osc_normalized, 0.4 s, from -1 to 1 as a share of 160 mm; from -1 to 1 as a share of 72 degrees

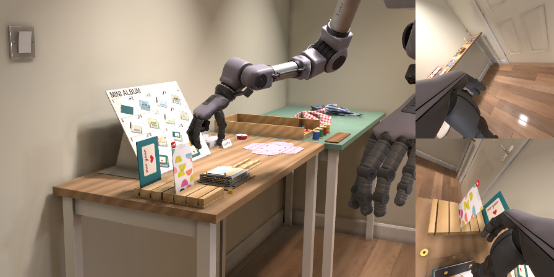R 379 -449 132, -5 -2 -100, 99 -9 -5, 50, tips 15 17 125, 24 82 126, 5 82 125, -11 40 66, -27 37 59. L 593 425 239, 0 0 -100, -100 0 0, 96, tips 15 12 123, 26 -105 124, 5 -106 125, -16 -106 122, -40 -102 103. Base. Camera 1124 891 439, -47 -86 -19, -88 48 1

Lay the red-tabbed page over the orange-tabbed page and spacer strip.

[0.213, 0.102, 0.307, -0.026, -0.089, -0.343, 0.58, 0.000, 0.070, 0.000, -0.008, -0.084, 0.000, 0.000, -0.086, -0.001, 0.000, 0.000, 0.000, 0.000, 0.000, 0.000, 0.000, 0.000, 0.000, 0.000, 0.000, 0.000, -1.00, 0.000, 0.000, 0.000, 0.000, 0.000, 0.000, 0.000, 0.000, 0.000, 0.000, 0.000, 0.000, 0.000, 0.000, 0.000, 0.000, 0.000, 0.000]
